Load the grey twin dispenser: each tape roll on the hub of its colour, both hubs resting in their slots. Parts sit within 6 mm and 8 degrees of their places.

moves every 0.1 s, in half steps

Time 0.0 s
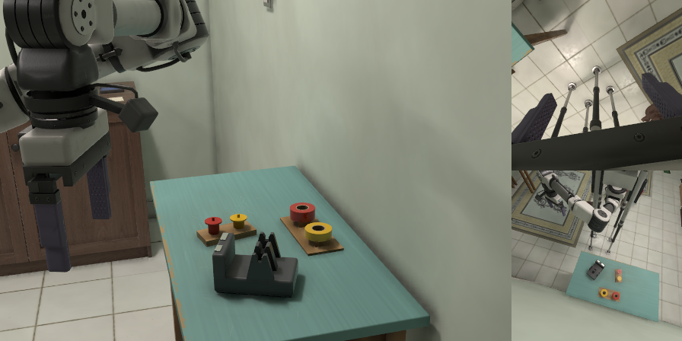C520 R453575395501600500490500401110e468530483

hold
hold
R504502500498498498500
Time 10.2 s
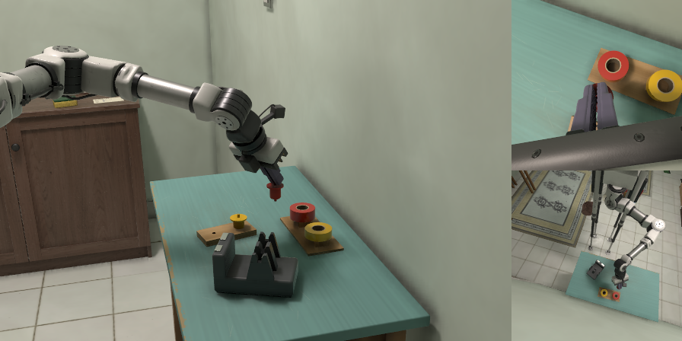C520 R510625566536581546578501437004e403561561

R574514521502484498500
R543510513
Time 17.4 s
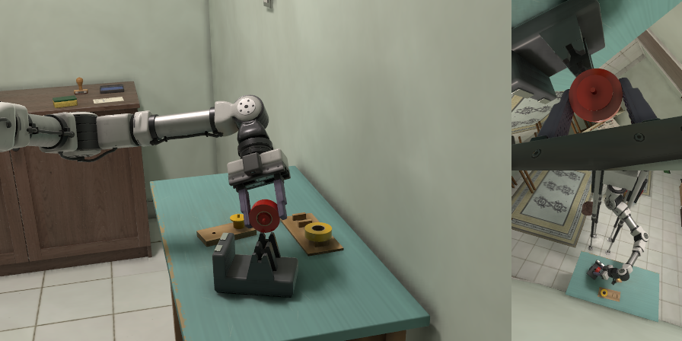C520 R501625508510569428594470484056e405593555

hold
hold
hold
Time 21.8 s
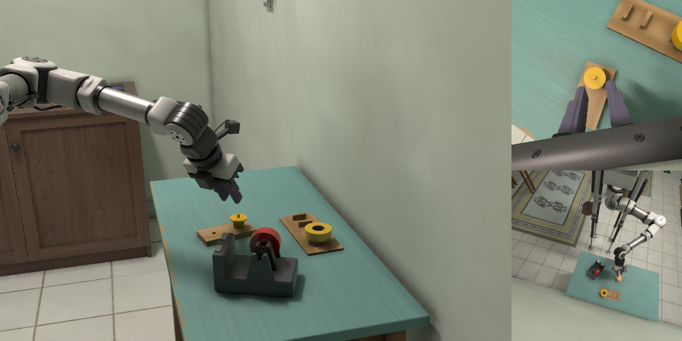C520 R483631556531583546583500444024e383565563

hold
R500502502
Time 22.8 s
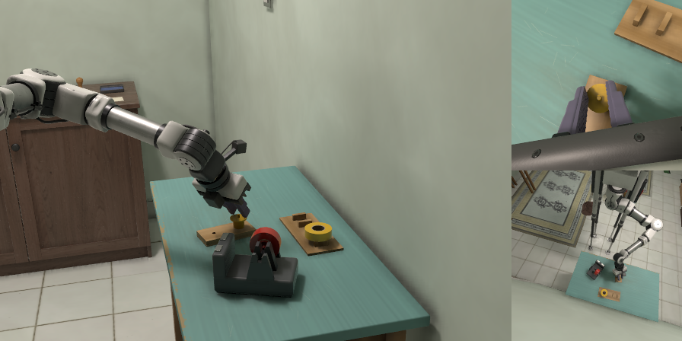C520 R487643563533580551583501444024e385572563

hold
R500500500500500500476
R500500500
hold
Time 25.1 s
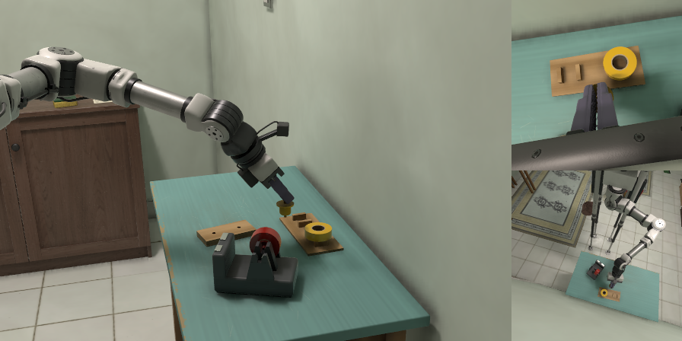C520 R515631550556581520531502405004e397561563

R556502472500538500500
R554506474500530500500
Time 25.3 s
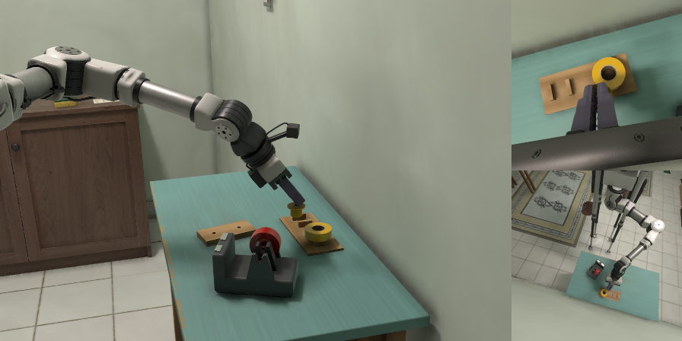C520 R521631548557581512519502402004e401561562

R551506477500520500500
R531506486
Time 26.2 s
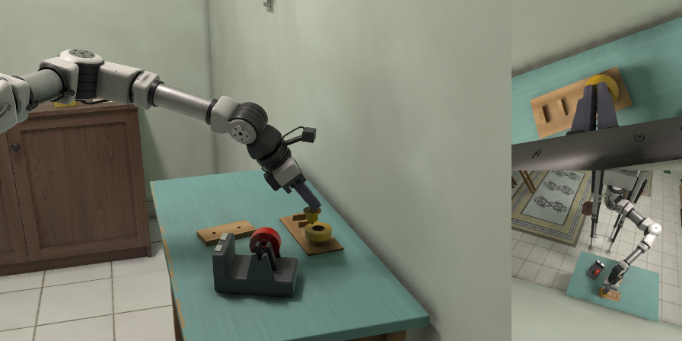C520 R528633545558581508512501401004e409563560

R516522503
R508524501
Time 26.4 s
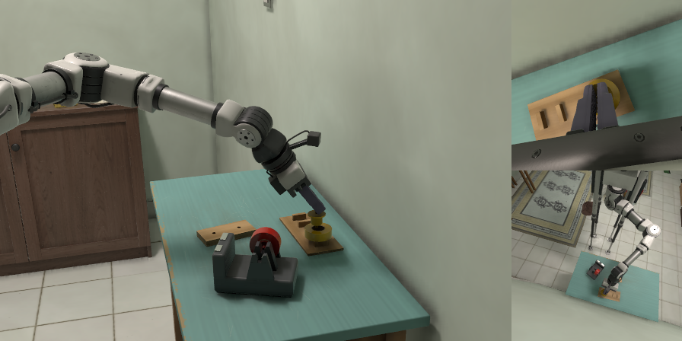C520 R530635546558581508512501401004e411564559

R504524502
R500526502
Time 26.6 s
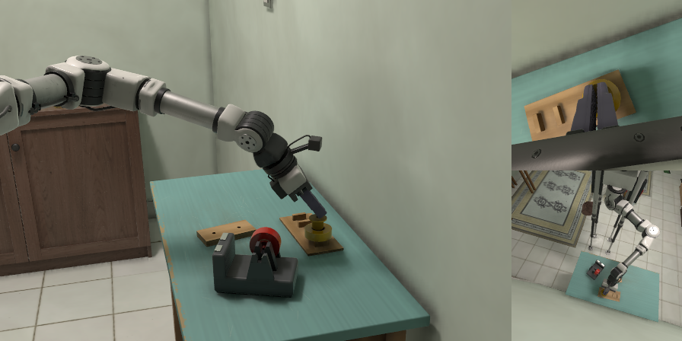C520 R530638546558581508512501401004e411566559

R500524500
R498522500
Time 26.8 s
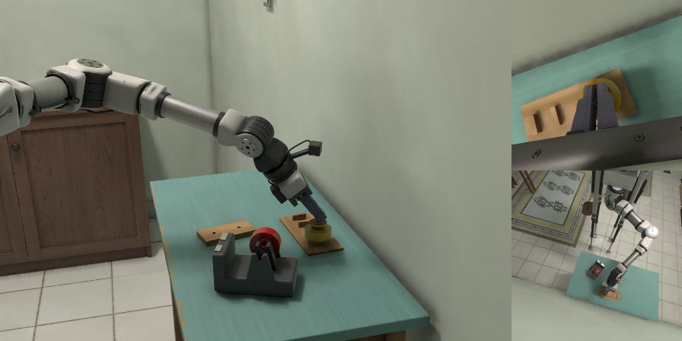C520 R530640546558581508512502401004e412567559

R500516500
R500510502
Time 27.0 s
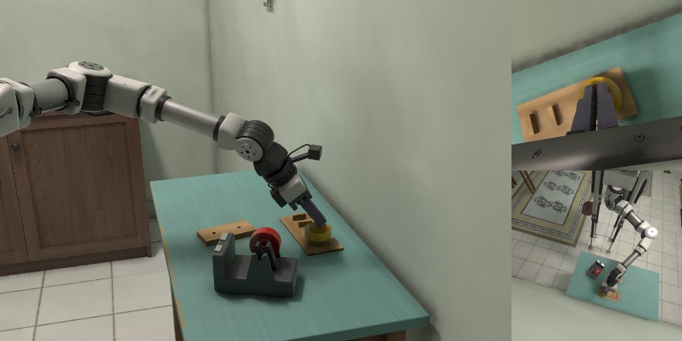C520 R530642546558581508512502401004e412568559

hold
hold
R500498500500500500540
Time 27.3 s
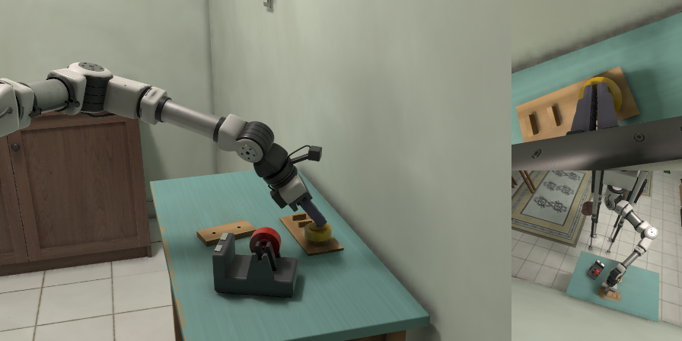C520 R530643546558581508512502401004e412569559

R500496500500500500540
R500496500500500500540
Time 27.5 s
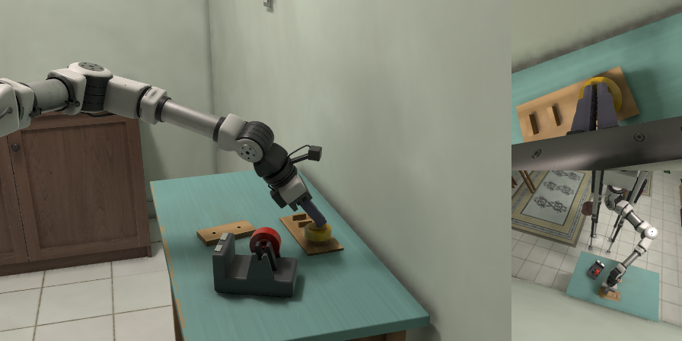C520 R530642546558581508512502401004e412568559

R500498500500500500540
R500500500500500500540
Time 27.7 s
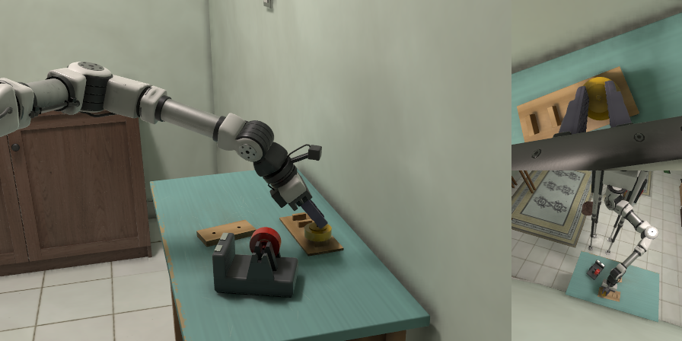C520 R530642546558581508512502401030e412568559

R500500500500500500540
R500500500500500500528
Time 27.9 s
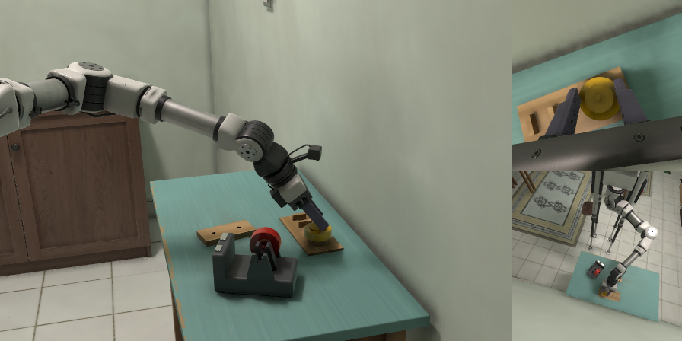C520 R530642546558581508512502401044e412568559

hold
hold
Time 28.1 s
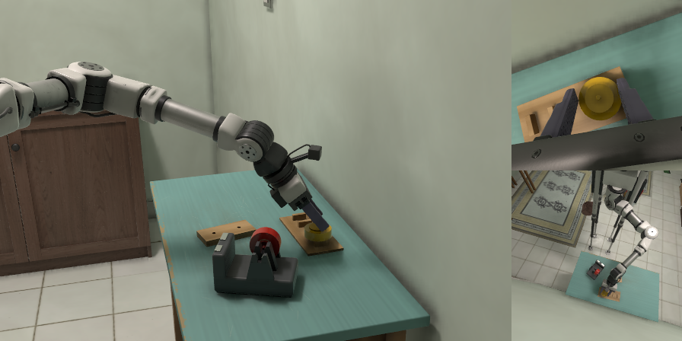C520 R530642546558581508512502401058e412568559

hold
hold
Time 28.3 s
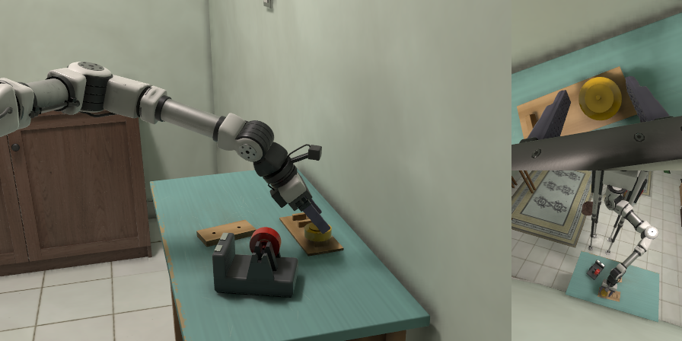C520 R530642546558581508512502401072e412568559

R498518500501498490500
R498534502503498480500
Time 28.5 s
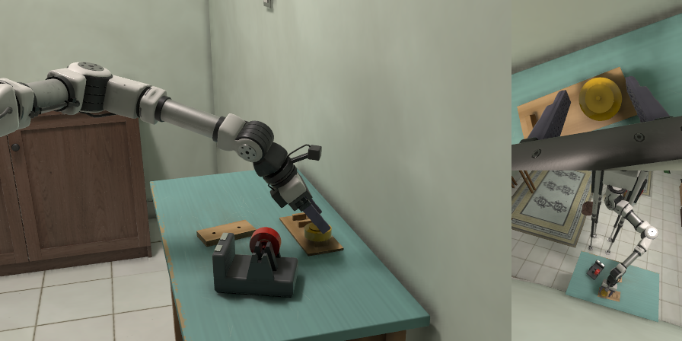C520 R531643546560579509512502401072e411570559

R496542500503500478500
R500532500501502482500e474550498
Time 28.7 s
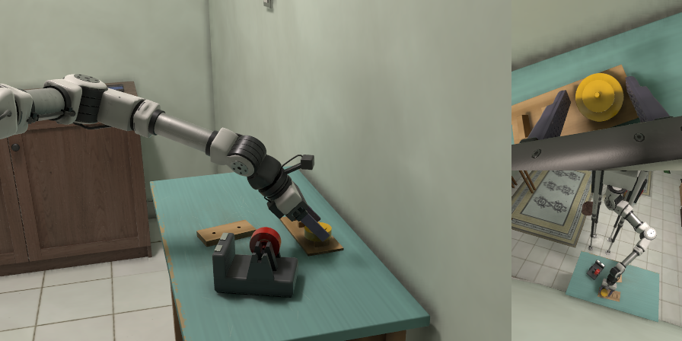C520 R530647546566574510513502401072e407576559

R500518498501500488500e486530497
Re496512498
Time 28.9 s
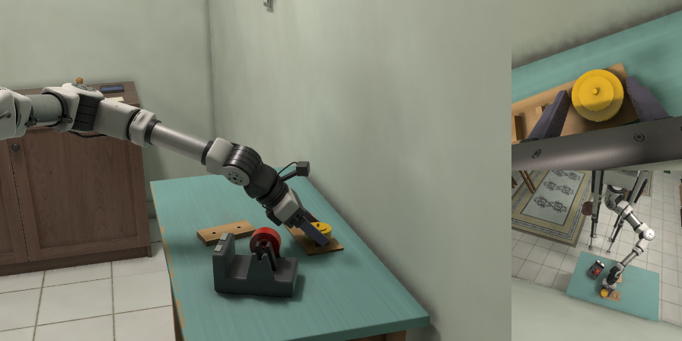C520 R530650546570571510512501401072e406580559

hold
R500500502500500500460
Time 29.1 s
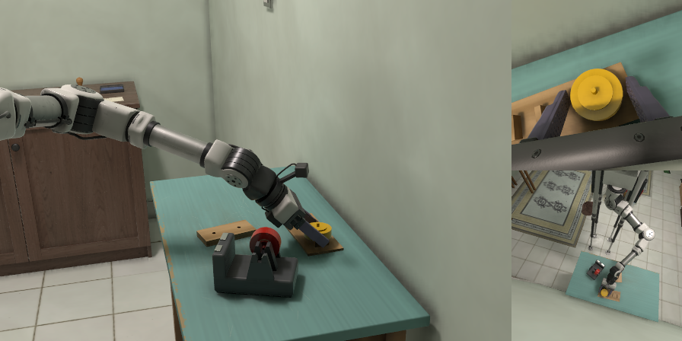C520 R530650546570571510513502401072e405580559

R500500502500500500460
R500500500500500500460
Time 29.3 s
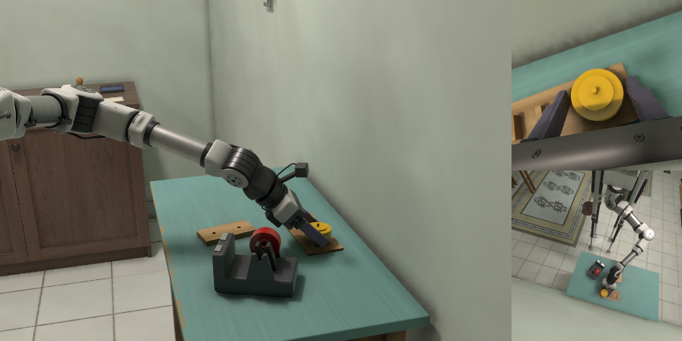C520 R530650546570571510513501401072e405580559

hold
R500500500500500500460
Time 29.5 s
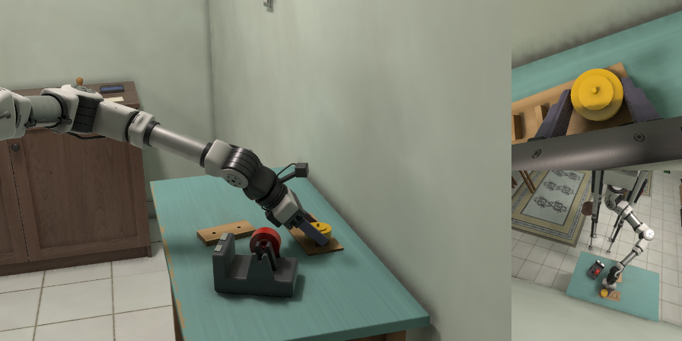C520 R530650546570571510513501401061e405580559

R500500500500500500460
R500496500500500500490
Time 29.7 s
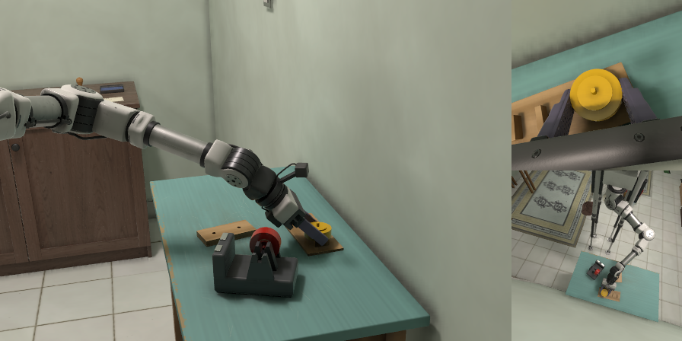C520 R530650546570571510513501401056e405580559

R500476500500502502490
R498454498504504504490
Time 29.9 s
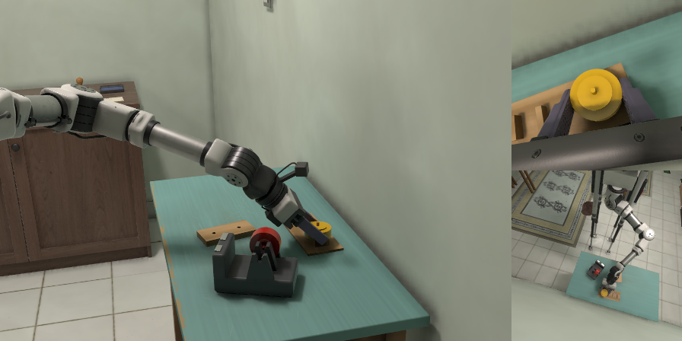C520 R530648546570571510512501401056e405579559

R495442492513510509500
R491444485521518515500
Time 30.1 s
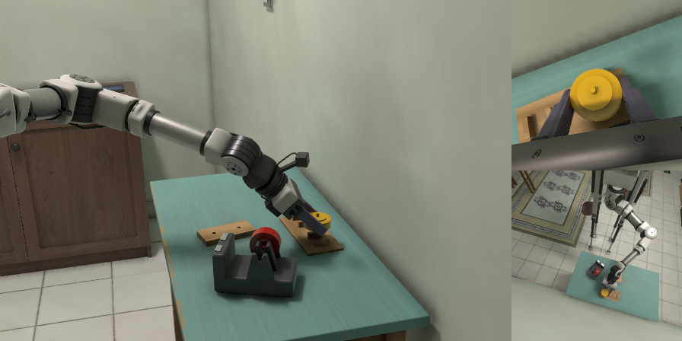C520 R530642545568572510509505401056e406573560

R489452481525522518500
R487462479525522518500
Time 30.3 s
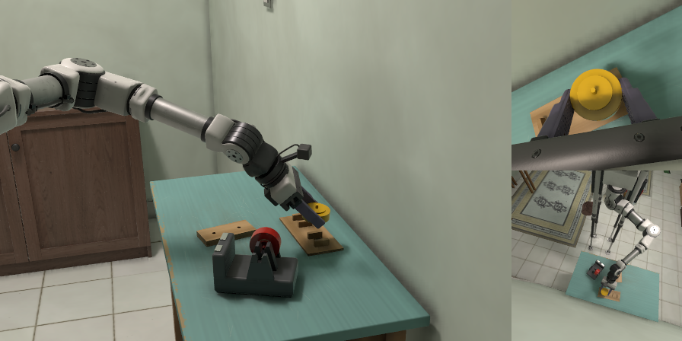C520 R529637544565575512501515401056e408565560

R486466477525522518500
R484468477527524518500e525428488
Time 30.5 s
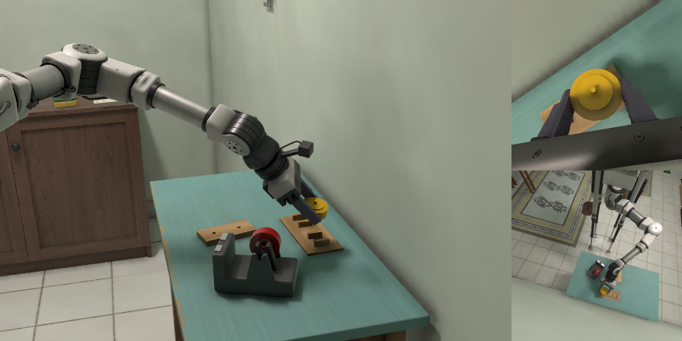C520 R527634542561578514493523403056e410558560

R482468471527524520500e527426484
R478470469527522520500e525432482
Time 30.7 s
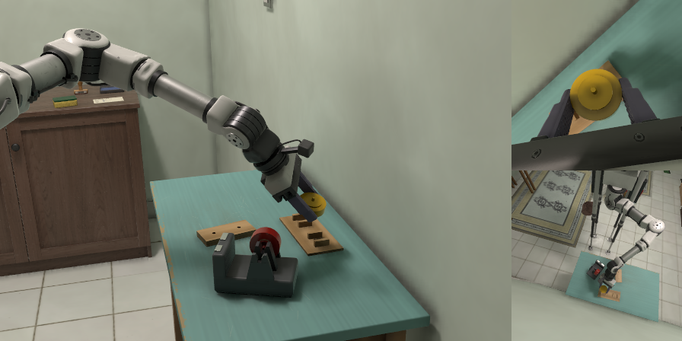C520 R525630539557581517482532407056e413550558

R478470467525522518500e523438480
R478472469525522518500
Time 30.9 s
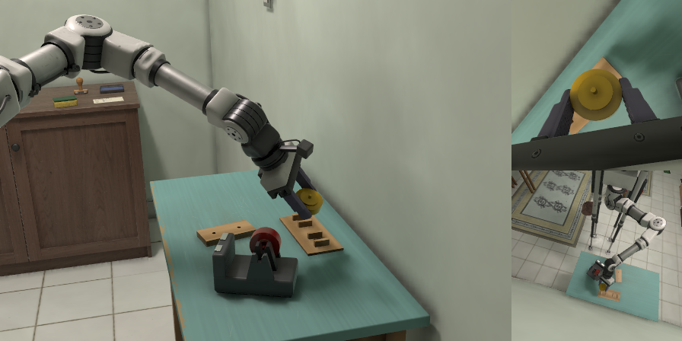C520 R523627536553583520473539412056e415544556

R478474465527524518500
R476476463527524520500
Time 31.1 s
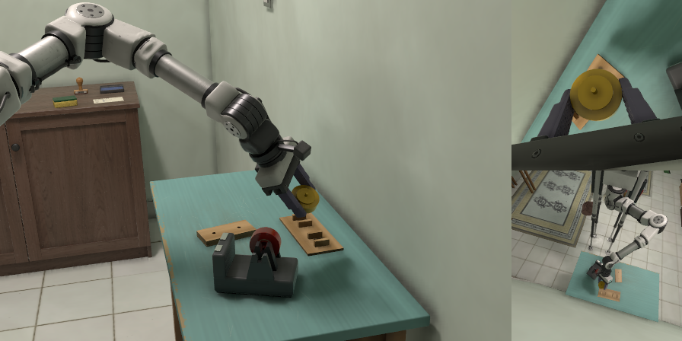C520 R521624532549584524463545418056e418538554

R474478464527522520500e519476485
R474478464525522518500e515492491
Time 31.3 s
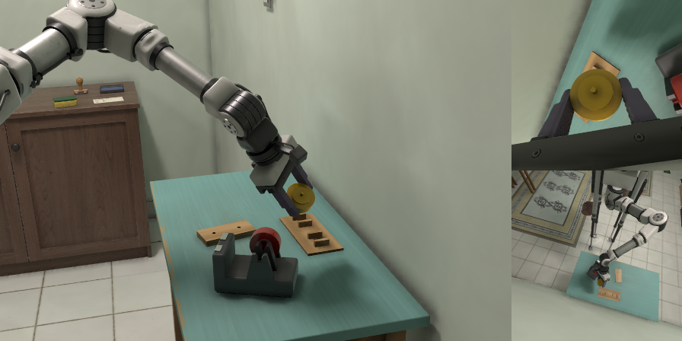C520 R518622529545585528454549426056e420535552

R473480462525522518500e516506495
R476480463527522518500e521496489
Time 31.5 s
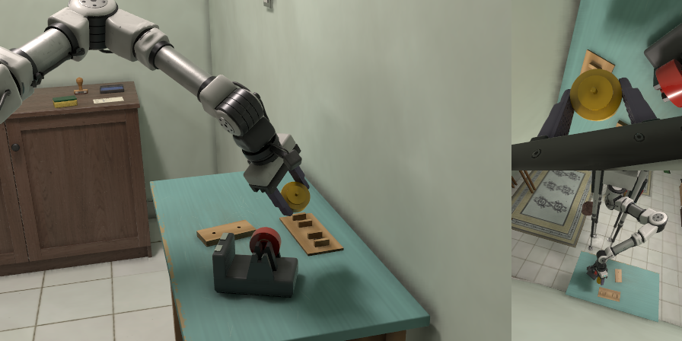C520 R516620525542585532445552435056e421535551

R473486462527522520500e527494484
R475486462527524520500e527498486
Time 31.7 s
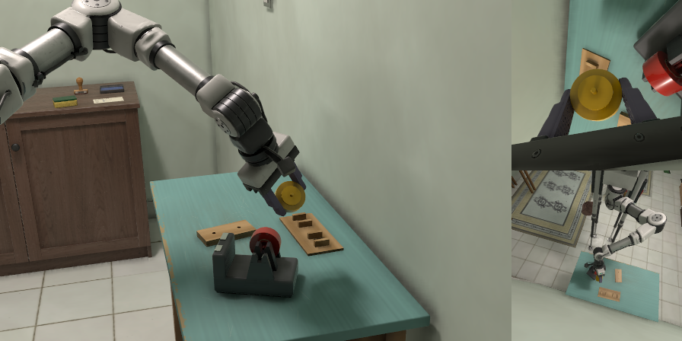C520 R513618521539584537437554445056e424534550

R476488463527524518500e527496484
R476492463525522518500e529502484
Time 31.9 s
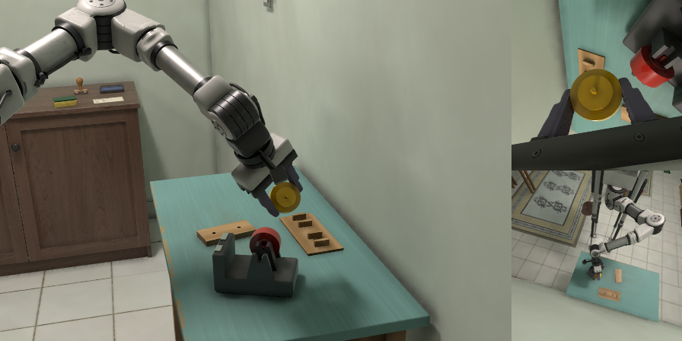C520 R510617517537583542429554456056e426534548

R476494465527522518500e531506484
R476496465527522520500e535500480
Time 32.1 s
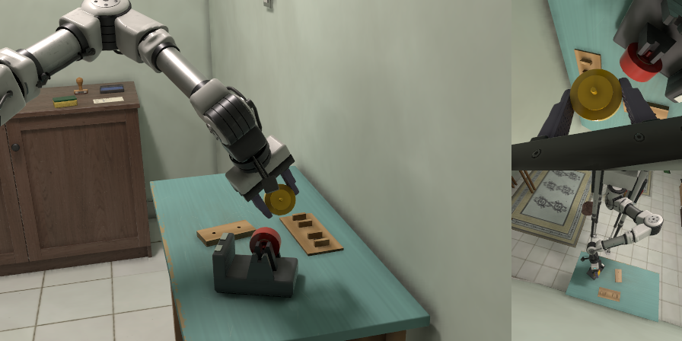C520 R508616514535581547422553466056e429535547

R478498467527522518500
R478500469525522518500e535500476
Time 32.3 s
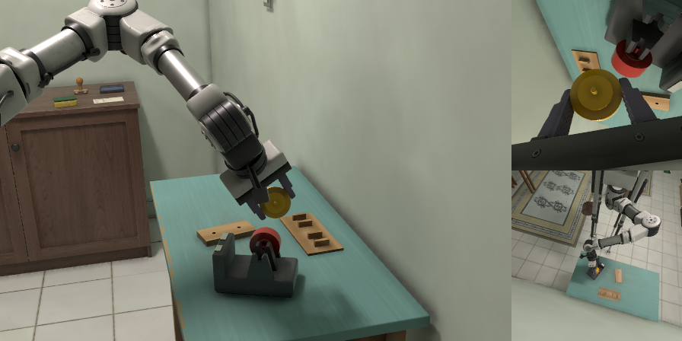C520 R506616511534579551418551475056e433534544

R478504471523524521500e529516484
R478510471520526523500e527514484
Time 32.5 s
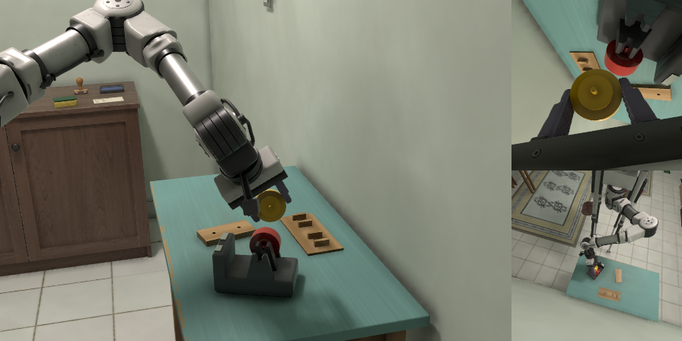C520 R503616507533576556412546489056e436535542

R482514471519526521500
R484518475521526521500
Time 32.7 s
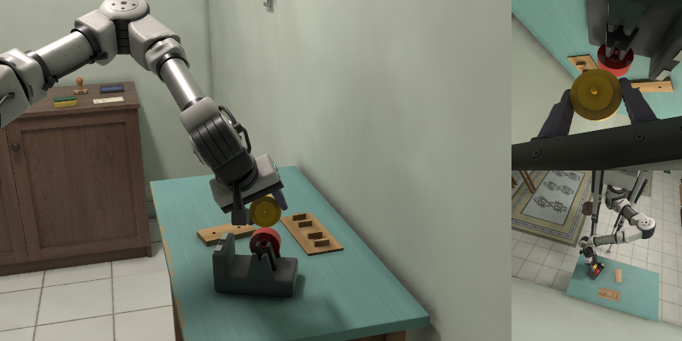C520 R502617505532575558408539500056e439535540

R485526479525520516500
R487534483527514510500
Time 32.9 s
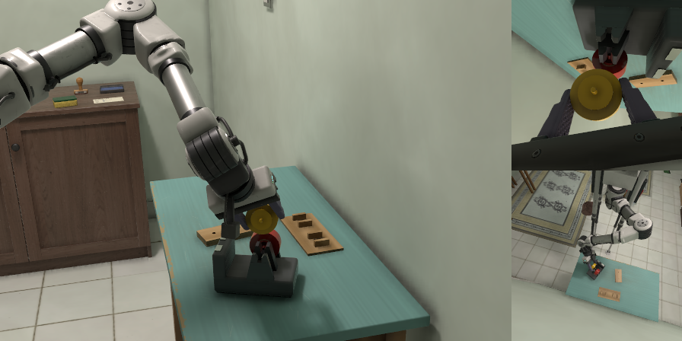C520 R501619503532573560406534509056e443535537

R491534489518508503500
R498526496
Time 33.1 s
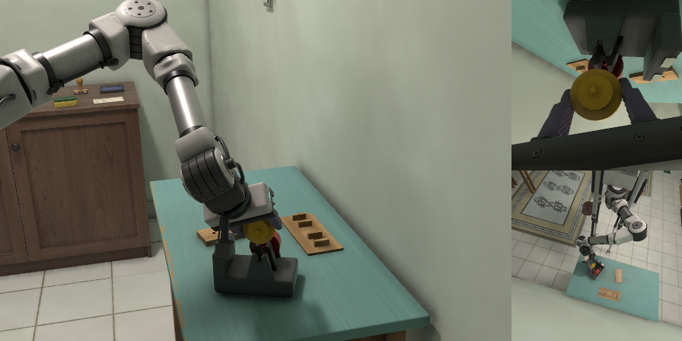C520 R499623501533568565406530516056e448537533

R498514500502500500500
R500504500
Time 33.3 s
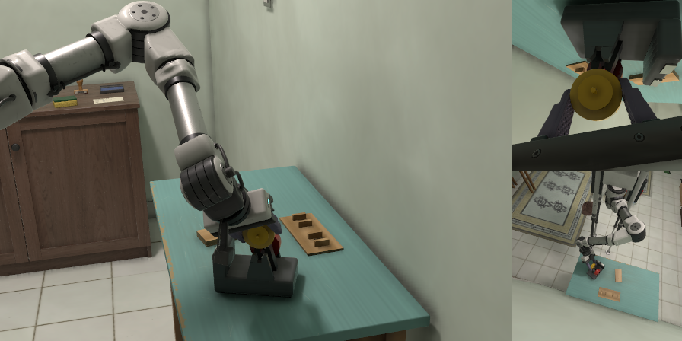C520 R499625501533567566406530517056e448538532

hold
hold
